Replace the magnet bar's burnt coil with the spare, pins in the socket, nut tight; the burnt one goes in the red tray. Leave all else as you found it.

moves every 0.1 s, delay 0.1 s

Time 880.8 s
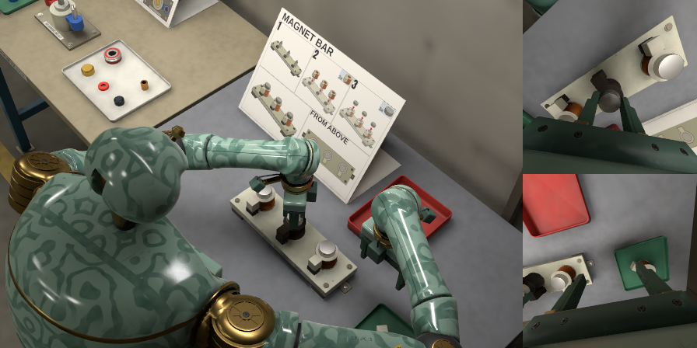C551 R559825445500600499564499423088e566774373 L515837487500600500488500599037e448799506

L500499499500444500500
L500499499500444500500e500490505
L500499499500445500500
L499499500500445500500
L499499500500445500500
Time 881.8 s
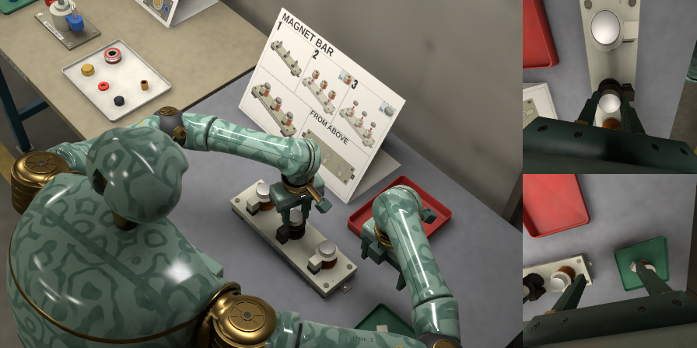C551 R559825445500600499564499423088e566774373 L516837487500600500414500449037e448788511

L497498500500444501500
L497498500500444501500
L496497500500445501500e500488503
L496497499500444501500
L496497499500444501500
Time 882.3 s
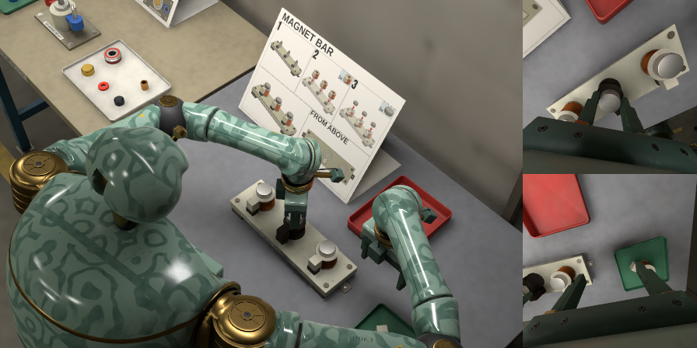C551 R559825445500600499564499423088e566773373 L516837487500600500501500400037e449781513

L496497499500445501500
L496497498500445501500
L497497498500444501500
L497497498500444500500
L497497498500445500500
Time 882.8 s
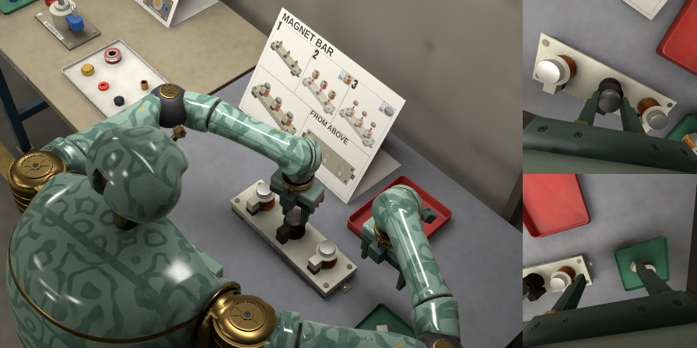C551 R559825445500600499564499423088e566773373 L516836487500600501592500460037e450771514

L498497498500445500500e500487500
L499498499500448500500
L500498500500468500500
L500498500500488500500
hold
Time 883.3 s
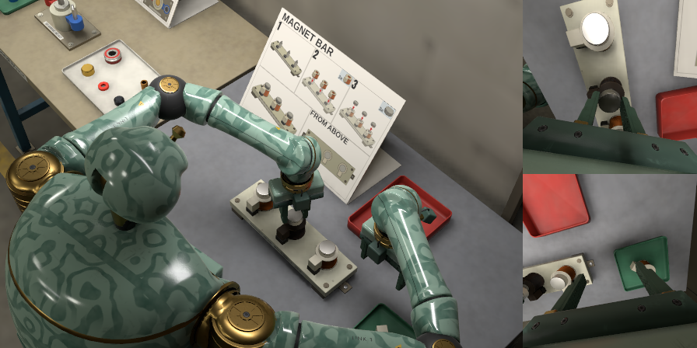C551 R559825445500600499564499423088e566773373 L516835487499600500596500529037e450766513

L499499500
hold
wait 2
L500491500
L499483500
L494478503
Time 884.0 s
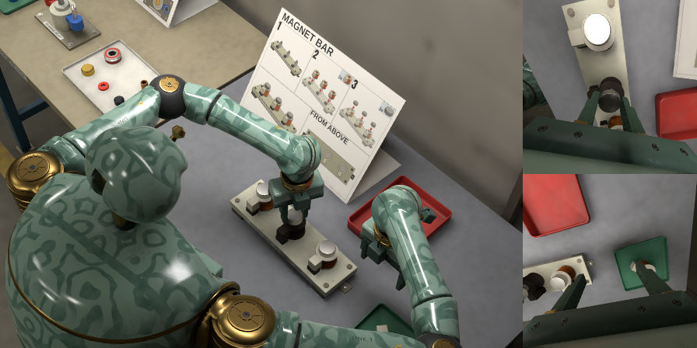C551 R559825445500600499564499423088e566773373 L516833487500600500596500529037e450763514

L488478507
L480486514
R498500501 L471494520
R491500509 L464498524
R481501518 L459499527
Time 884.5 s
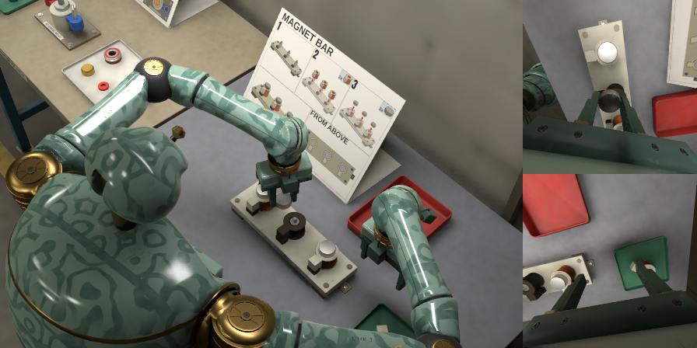C551 R558825445500600499564499423088e566774375 L506826494500600500596500529037e438758523

R471502528501500500500 L456500530
R464503535 L456500530e455502521
R461503537 L457499529
R460503538 L457499529
R460502539 L457499529
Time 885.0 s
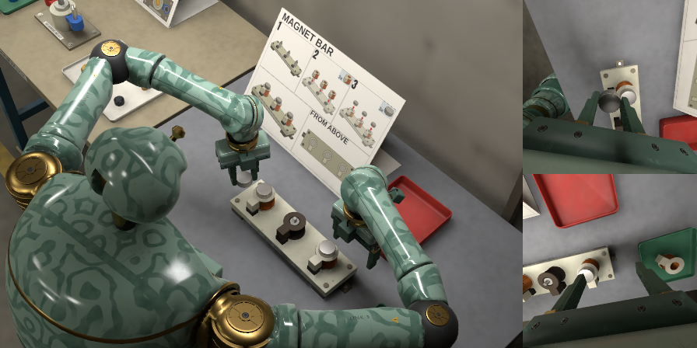C551 R541826462500600500564499423088e565775397 L483826510500600500596500529037e413758534

R461503538 L460500527
R462503537501499500500e482505546 L468500521
R464504535 L478500514
R470510529 L489499507
R477518522
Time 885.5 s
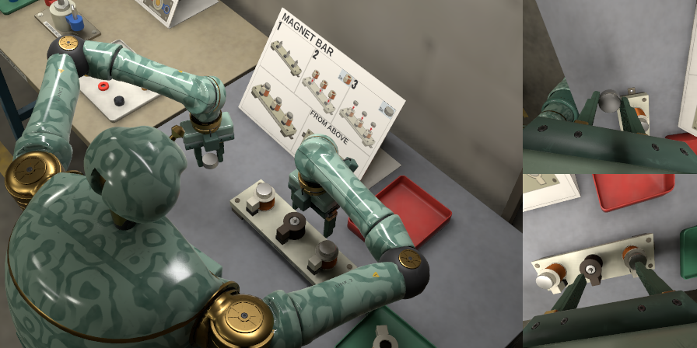C551 R523828481501600499565499424088e558776417 L467826520500600500596500529037e398759536

R487528513 L500499500
R496534505
R500532500
R500526499
R500515499
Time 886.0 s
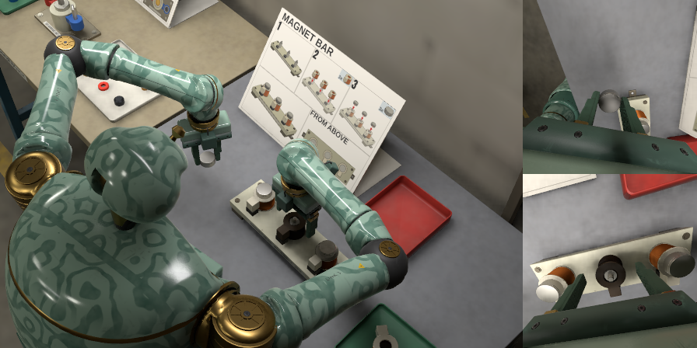C551 R516844487500600500565500424088e551787424 L466826521499600500596500529037e397759536

hold
hold
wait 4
L500499500
hold
L500500500
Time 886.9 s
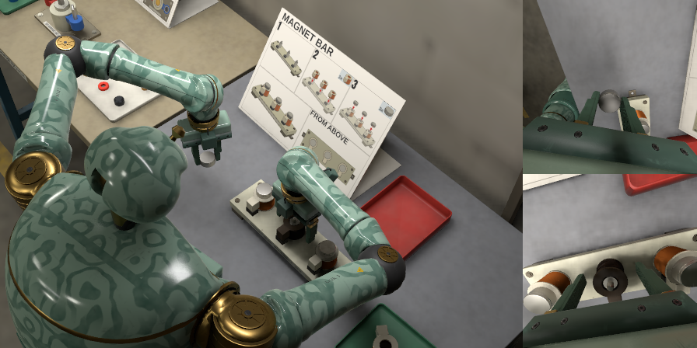C551 R516846487500600500565500424088e551788424 L466826521500600500596500529037e397759536

hold
hold
R499499499500500500478
R498499498500500500460e500504498
R499500498500500500464
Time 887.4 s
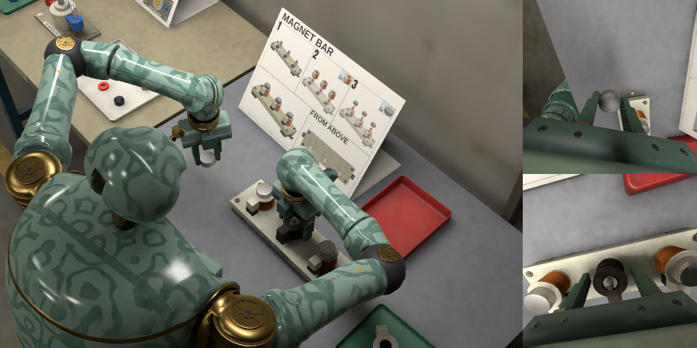C551 R516846487500600500565500424055e551787424 L466826521499600500596500529037e397759536

hold
hold
R499498499
R499490499
R499480499
R499471499 L499498499
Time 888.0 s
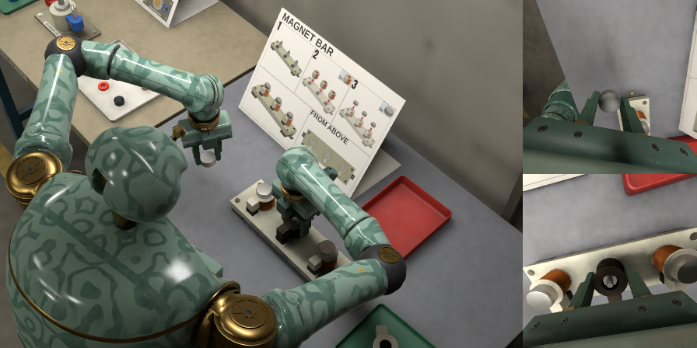C551 R516843487500600500565500424052e552786424 L466826521499600500596500529037e397759536

R500467499
R502466498
R507469499
R517478500500497500500
R528488501500494500500
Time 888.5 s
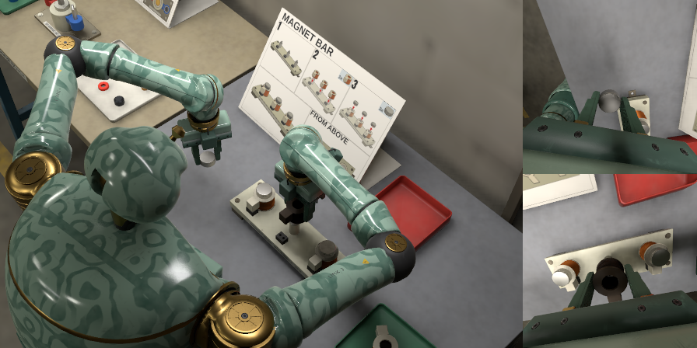C551 R519827487500600500566500425052e554775423 L466826521500600500596500529037e397759536

R540496501500492500500
R547501501500491500500e507510486
R549504501500490500500
R550504501500490500500
R551503501500490499500
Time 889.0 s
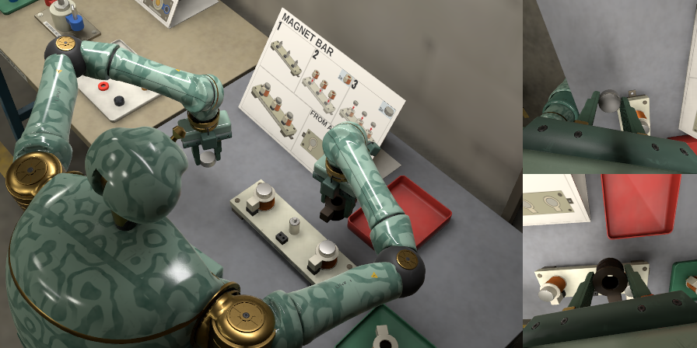C551 R544828488499600500578501437052e558779416 L466826521500600500596500529037e397759536

R550504501500490499500
R548505501500489499500
R544509501500488499500
R535520501501490499500
R526529501501492499500
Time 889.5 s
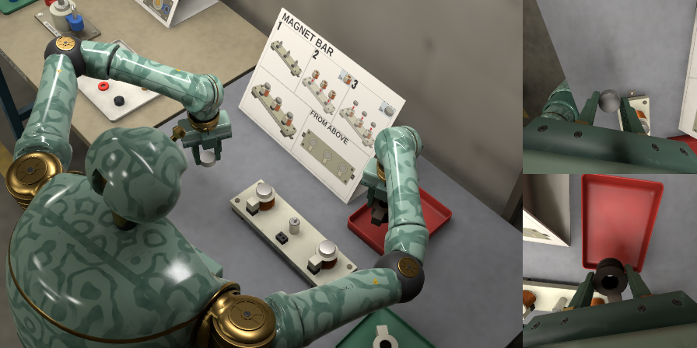C551 R568834488499600500589501454052e557783417 L466826521499600500596500529037e397759536

R515530500500493499500
R505522500500495499500
R500511501
R499503500
hold
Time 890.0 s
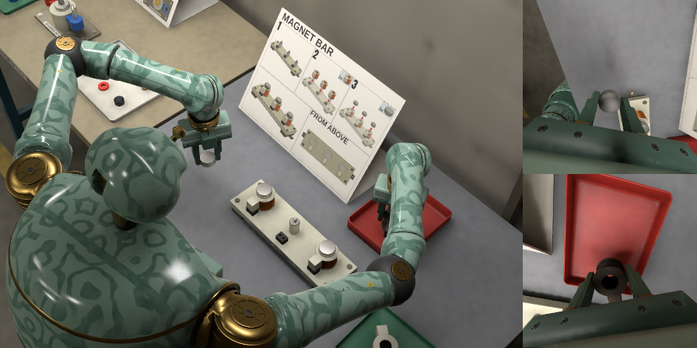C551 R572844488500600500592500461052e554788418 L466826521500600500596500529037e397759536

hold
R499498499500499500500
hold
hold
hold
R500507500
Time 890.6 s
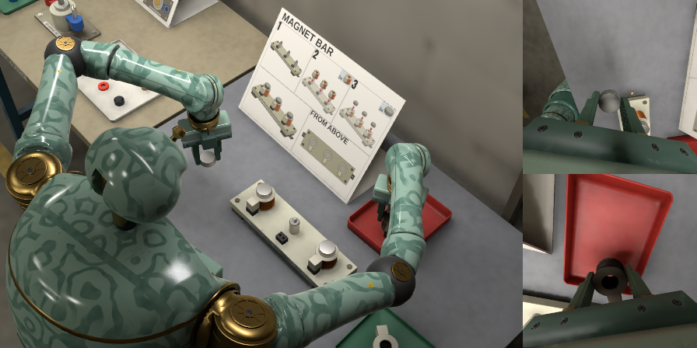C551 R572844488500600500592500462052e555788418 L466826521499600500596500529037e397759536

R500515500
R499520500
R499519500
R499514500
R500508499
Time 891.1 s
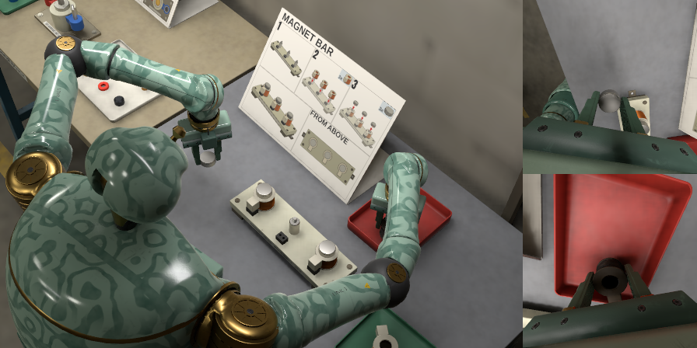C551 R572854489500600500592500462052e552792419 L466826521499600500596500529037e397759536

R500502499
hold
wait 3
R500500499500500500520
R500497499
R500496499
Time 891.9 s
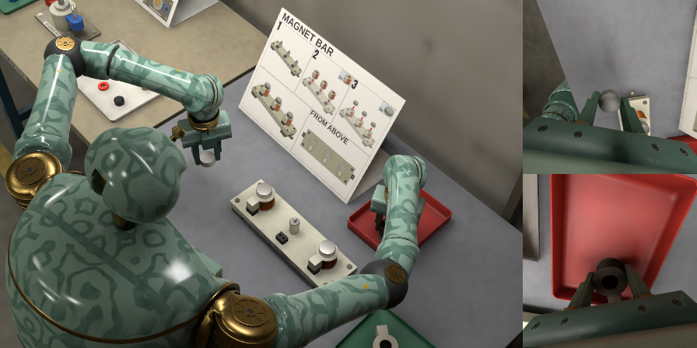C551 R572854489500600500592500462058e552792419 L466826521500600500596500529037e397759536

R500493500
R499485500
R499475499
R499469495
R498470490500500500506
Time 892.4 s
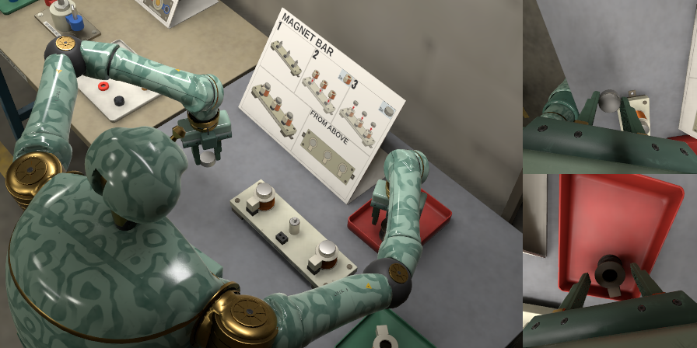C551 R572846488500600500592500462072e555788417 L466826521499600500596500529037e397759536

R497481479500497500500
R495491468500494500500
R493499456499491501500
R492502448499490501500
R491502444499490501500
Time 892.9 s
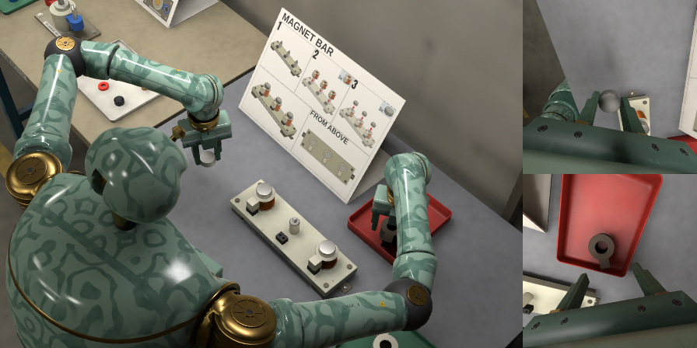C551 R570839475501600501595500469078e561787403 L466826521500600500596500529037e397759536

R490502444499490501500
R490503444499490501500
R491503445500490501500
R491503445500490501500
R491502445499490501500
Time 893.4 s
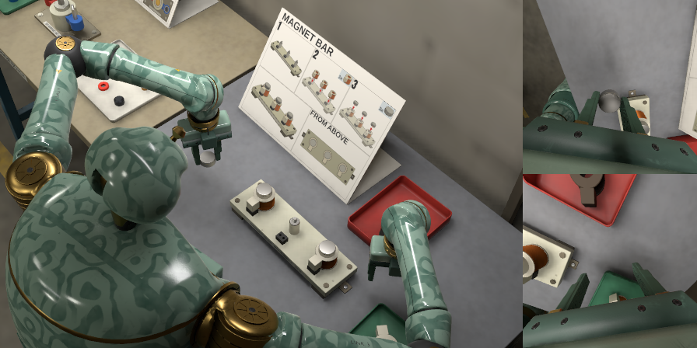C551 R565841443500600501599500489078e563784366 L466826521500600500596500529037e397759536

R491502445499490500500
R491502448499490500500
R492502458499492501500
R495501469499495501500
R498501484
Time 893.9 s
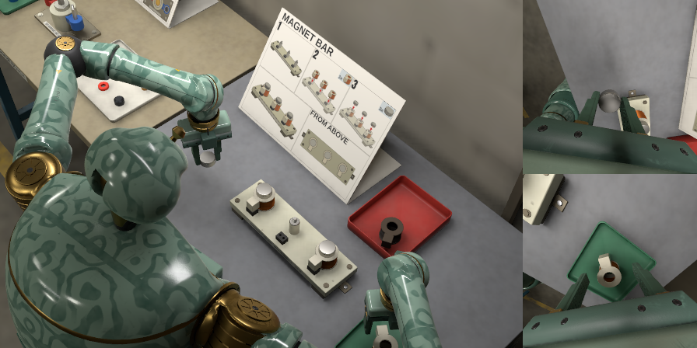C551 R561842417501600501600499506078e557774344 L466826521500600500596500529037e397759536

R499500495500499501500
hold
hold
hold
R500508500500500500492
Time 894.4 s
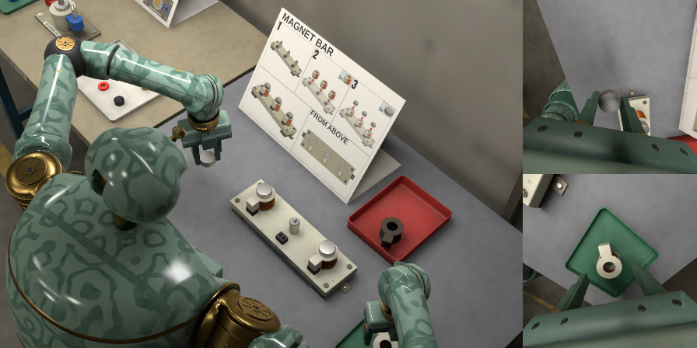C551 R560842415500600501600500507078e557773343 L466826521500600500596500529037e397759536

R500516500
R499521500
R499523500
R499521499
R500516499
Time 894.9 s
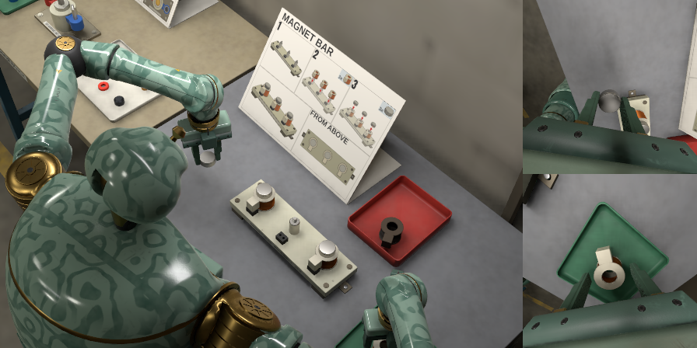C551 R560852415499600500600501507070e557776345 L466826521500600500596500529037e397759536

R500509500
hold
R499500500
R499500500500500500464
hold
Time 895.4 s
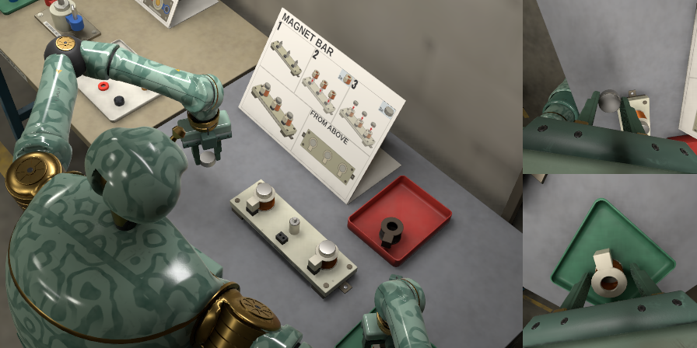C551 R560855415500600501600500507061e557778345 L466826521500600500596500529037e397759536

hold
R500499499
hold
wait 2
R500488500
R499477500
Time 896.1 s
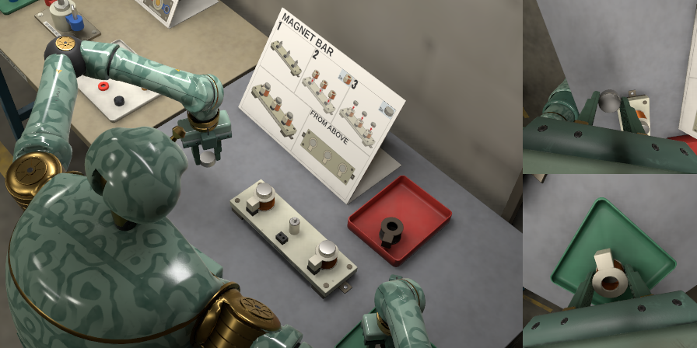C551 R560854415499600500600501507052e557777345 L466826521499600500596500529037e397759536

R497469505500498499500
R493467510500493499500
R488471519500483500500
R483477526499473500500
R480478533500467500500
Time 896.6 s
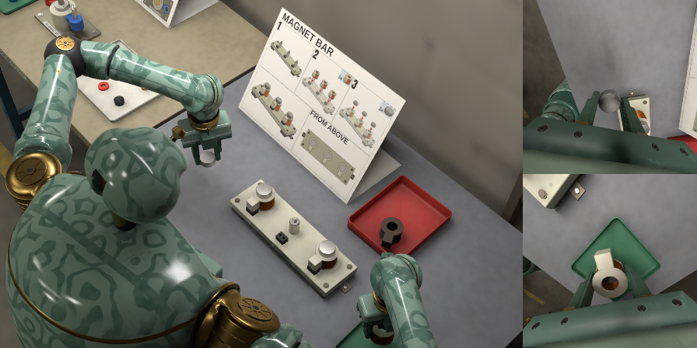C551 R556839422500600500595500531052e559778350 L466826521499600500596500529037e397759536

R478478536500465500500
R476480538500466500500
R475483539500467500500
R476487539500467500500
R477491537500466500500
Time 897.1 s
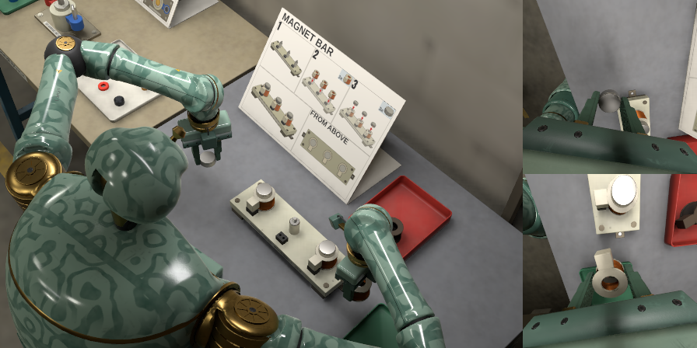C551 R543829443500600500558500582052e564785374 L466826521499600500596500529037e397759536

R476495536500466500500
R475497538501466500500
R475498539501467500500
R475498540501466500500
R474499540501466500500
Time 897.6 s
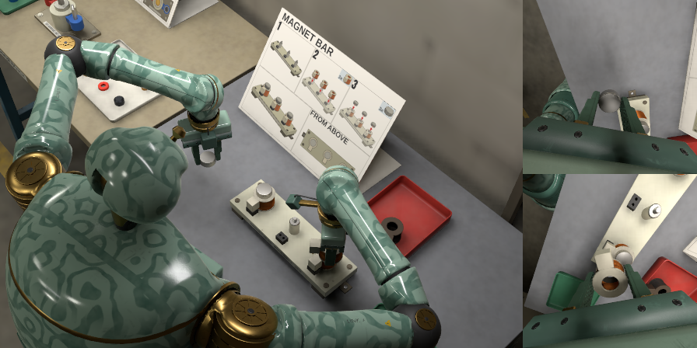C551 R530828464500600500497500600052e561789400 L466826521499600500596500529037e397759536

R474499539501467500500e479512545
R475499539501467500500e476513543
R477499537501469500500
R482501528501475500500
R488504519501481500500e487503517
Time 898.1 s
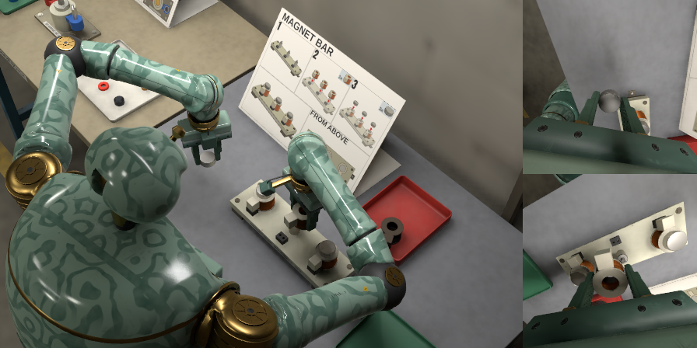C551 R518828483500600500442500581052e550795422 L466826522499600500596500529037e397759536

R493511510501490500500e492506507
R497514505
R499511501
hold
hold
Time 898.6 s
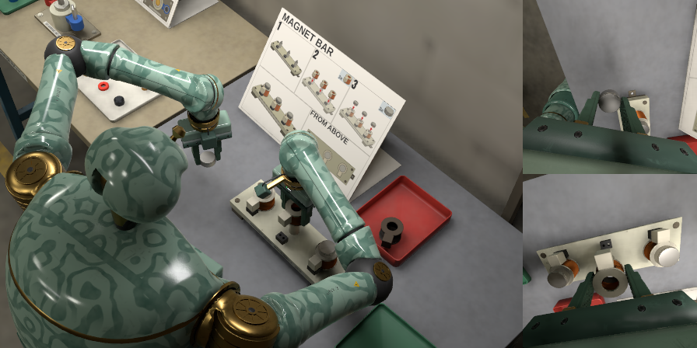C551 R516834487500600501435499576052e546798423 L466826521499600500596500529037e397759536

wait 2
R499499499500499500500
R497500499500498500500
R497501498500498500500
R498503499
R500504499
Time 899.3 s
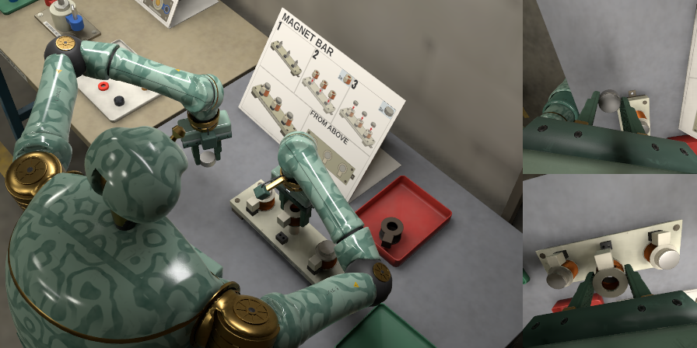C551 R515834486500600500433499575052e546799423 L466826521499600500596500529037e397759536

R500504500
R500504500
R499504499
R499504499
R500504499
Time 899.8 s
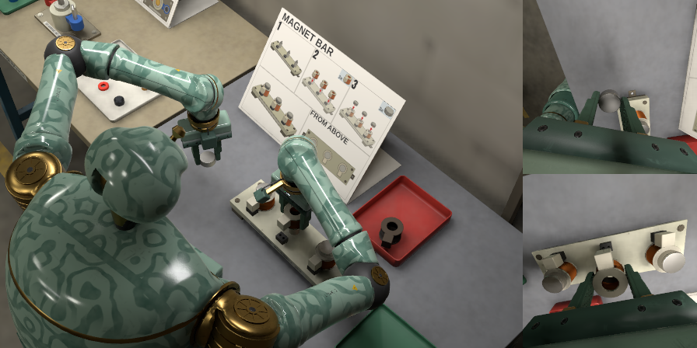C551 R515837486500600500433499575052e545801423 L466826521499600500596500529037e397759536

R500504500
R500504500
R499504499
R499504499
R500504500
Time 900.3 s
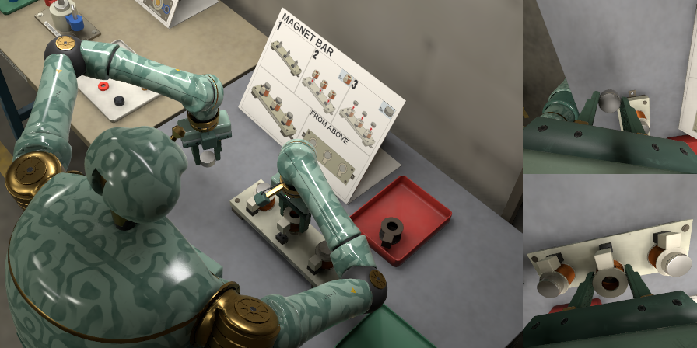C551 R515840486500600500433499575052e544804422 L466826521500600500596500529037e397759536

R500504500
R499504499
R500504499
R500504499
R499504499
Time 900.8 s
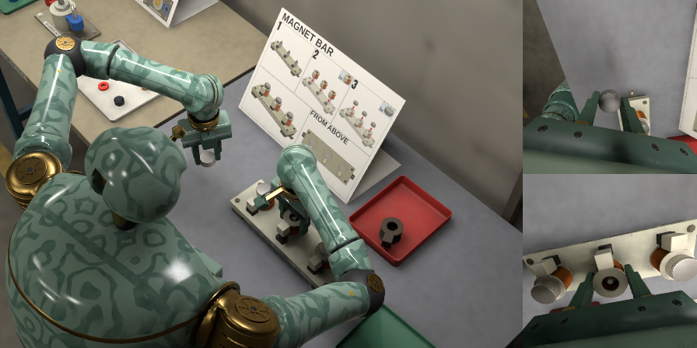C551 R515843486500600500433499575052e543806421 L466826521500600500596500529037e397759536

R499504500
R500504500
R500504499
R500504499e496506499
R500504499500499499500
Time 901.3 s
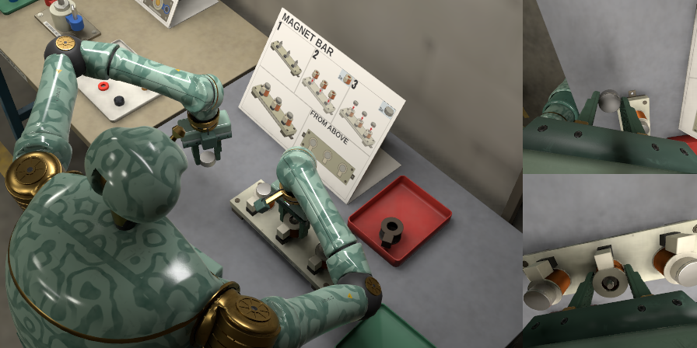C551 R515846486499600501433499575052e542807421 L466826521500600500596500529037e397759536

R500504499
R500503499
R500504499
hold
hold
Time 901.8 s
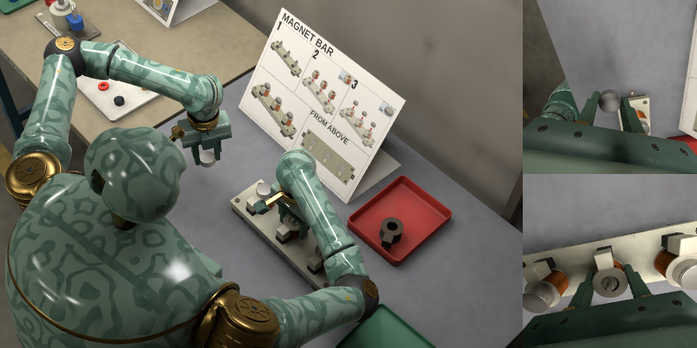C551 R515847486500600500433500574052e541809421 L466826521500600500596500529037e397759536

R500501499500500500520
R500498499
R500495499
R500493499
R500485499
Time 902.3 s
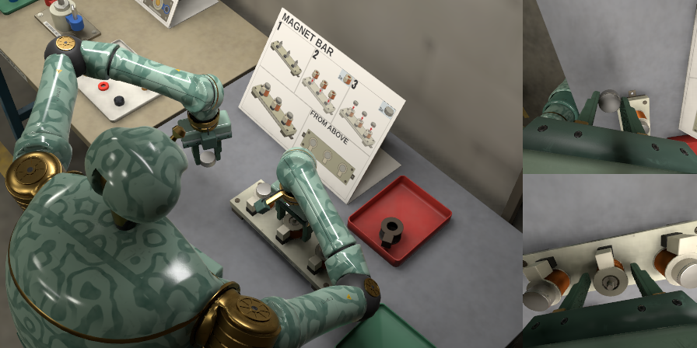C551 R515846486500600500433500574072e542808421 L466826521500600500596500529037e397759536

R500475499
R501467499
R503464496
R511471488e516478494
R521482480e518489481 L501499498
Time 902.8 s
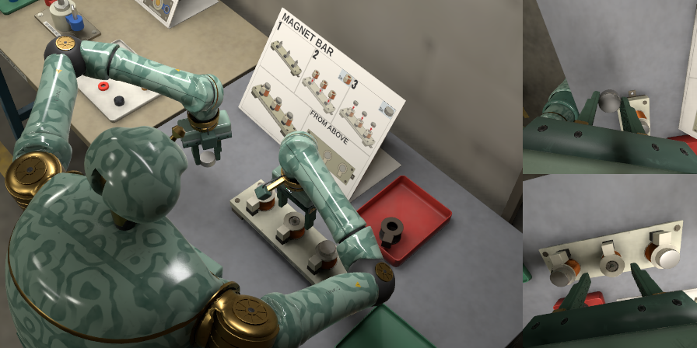C551 R517830484500600501433500574072e549795421 L466826521500600500596500529037e397759536

R529492472e520495470 L510499492
R536496465e521498460 L521499485
R539499462e519500455 L533500477
R540499462e516499454 L542501471
R541499462e513499454 L546500468
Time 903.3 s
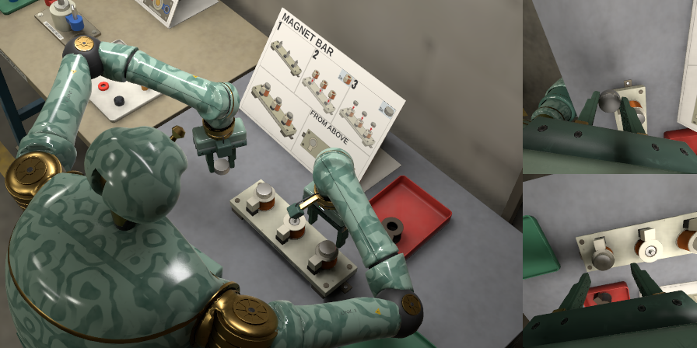C551 R536828466500600501433499574072e559794400 L479826512499600500596501529037e413758534

R540499462e509498455 L546500468
R539499462e506497455 L546500467
R537498463e503496458 L546500467
R530499471e501497468 L544500469
R521499480e500499479 L542501471
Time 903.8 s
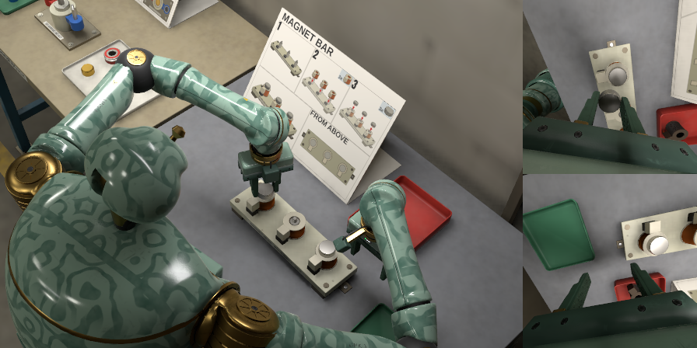C551 R556827448499600501433499574072e562793378 L504827495499600500596501529037e439758522

R511499490e500499490 L535506476
L525511482
L513516490
L504518497
L500512500
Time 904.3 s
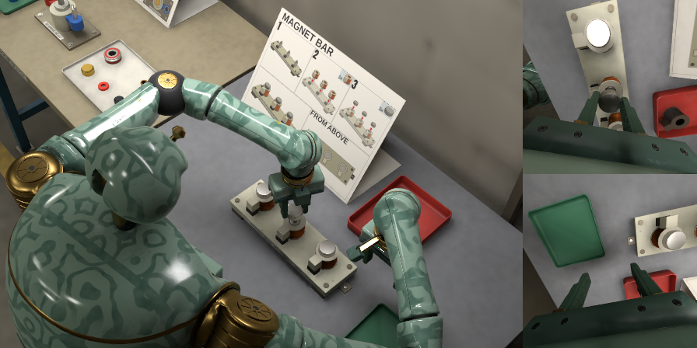C551 R559827445500600501433499574072e562793375 L516834487499600500596501529037e450764513

hold
L499500500
hold
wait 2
L500500500
L501502500
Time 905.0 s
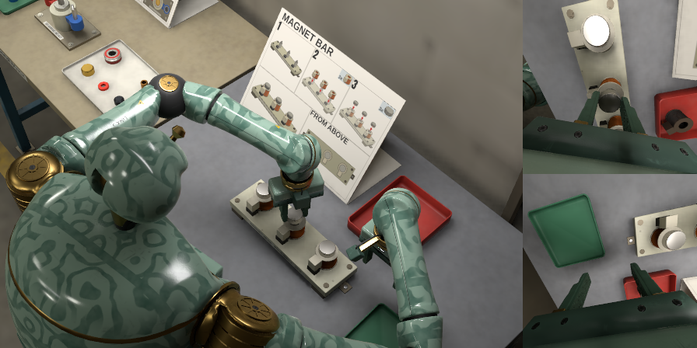C551 R559827445500600500433499574072e562793375 L516835487499600500596500529037e450765513

L501503500
L500504500
L499504499
L499504499
hold
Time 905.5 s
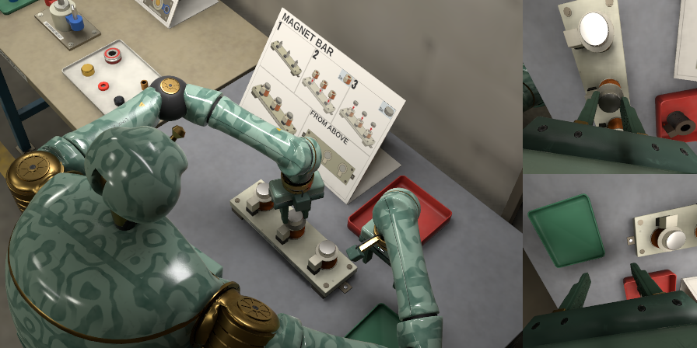C551 R559827445500600500433499574072e562793375 L516837488500600501596500529037e451766513

L500502499
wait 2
L500502499499523500500
L500502499499546500500
L499502499499555500500
L499502499499556500500
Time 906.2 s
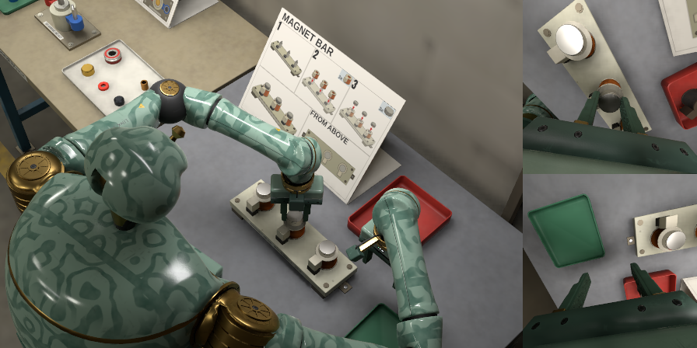C551 R559827445500600500433499574072e562793375 L516837488500600500599500486037e450769513

L499502499500556500500
L498502499500557500500
L498502499499556500500e498519499
L498502499499557501500
L498502500499557501500
